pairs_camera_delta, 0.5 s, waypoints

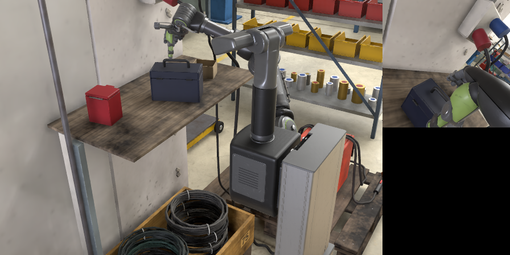R -83 -300 1700, -17 77 61, -14 -64 76, 83, tips 16 -2 113, 25 100 110, 7 102 114, -12 102 110, -29 98 91. Camera 823, -3 -87 -50

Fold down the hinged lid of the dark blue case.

done
